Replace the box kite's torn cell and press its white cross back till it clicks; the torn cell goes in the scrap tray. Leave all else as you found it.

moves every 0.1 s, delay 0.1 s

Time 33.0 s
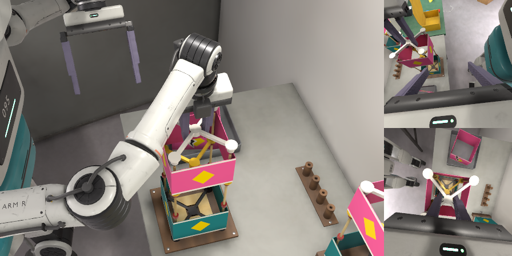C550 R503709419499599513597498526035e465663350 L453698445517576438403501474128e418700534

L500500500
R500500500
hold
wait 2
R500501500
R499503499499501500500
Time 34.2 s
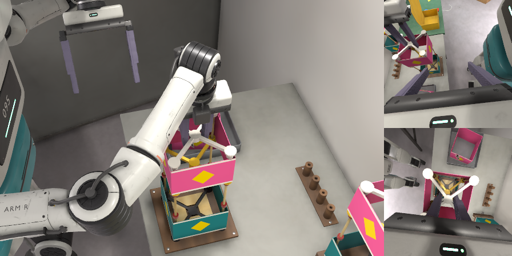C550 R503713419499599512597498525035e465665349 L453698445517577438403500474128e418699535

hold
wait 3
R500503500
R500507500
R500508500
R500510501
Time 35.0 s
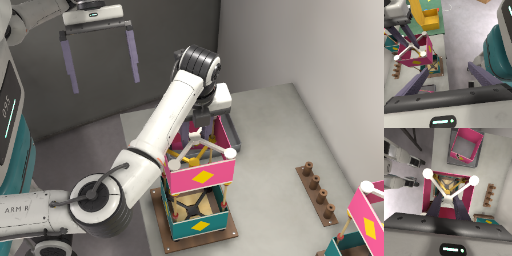C550 R503715419499599512597498525035e465666349 L453698445517577438403500474128e418699535

R500513501
R500515501
R500517501
R500519501
hold
hold
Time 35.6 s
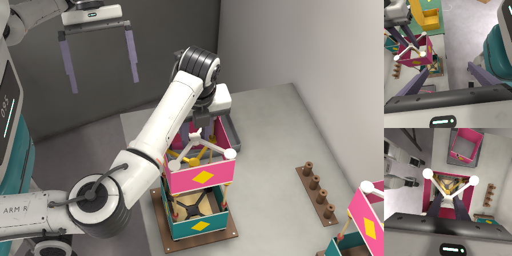C550 R503715419499599512597498525034e465666349 L453698445517577438403500474128e417699535

R500514501
R499508501
R500504500
R500501500500499501517
R500500500
R499500500500500500500
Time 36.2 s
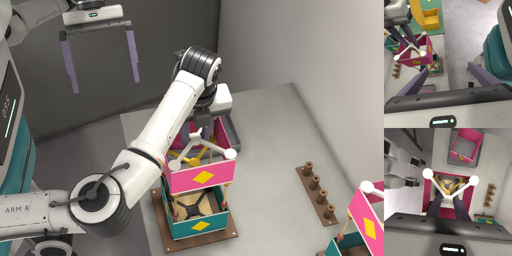C550 R504715419498599512597499525035e465666349 L453698446517577438403500474128e418700535

hold
R500498501
R500487501
R500474499500500500540
R500467495500500500540
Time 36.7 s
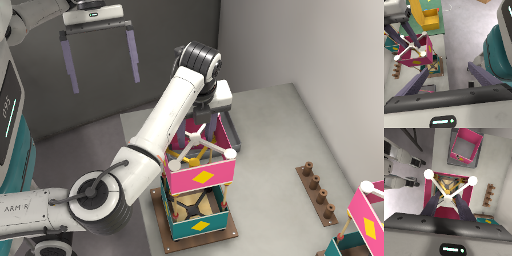C550 R503709418498599512597499525073e465663350 L453698446516577438403500474128e418699535

R500466490502500500540
R500474478508500500537
R500485466514500500500
R500491459516500500500
R499494459515500500500
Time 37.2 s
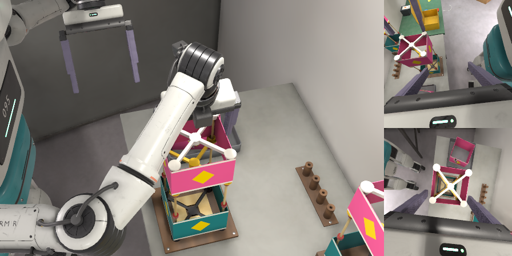C550 R503697404499596529597493524128e463663330 L453698445516577438403500475128e418699535

R499496467512500500500
R500497477508500501500
R500499488504499501500
hold
hold
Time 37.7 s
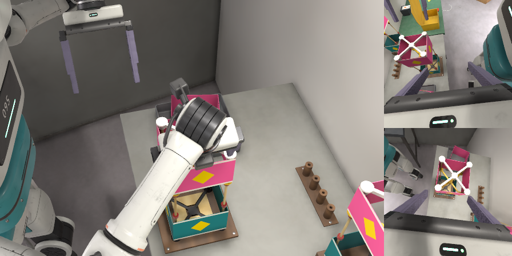C550 R503695394499591542597490524128e459668316 L453698445517577438403500474128e417699535

hold
hold
hold
hold
hold
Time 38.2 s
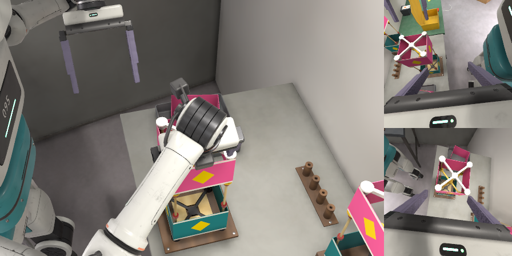C550 R503696394499591542597491524128e459668316 L453698445517577438403500474128e418699535

hold
hold
hold
hold
hold
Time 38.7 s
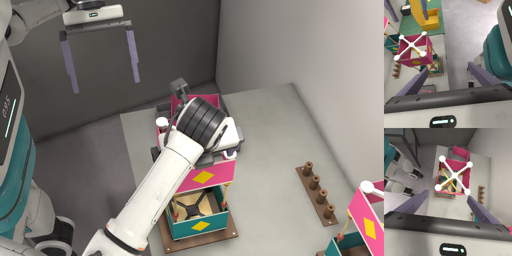C550 R503696394499591542597491524128e459668316 L453698445517577438403500474128e418699535

done
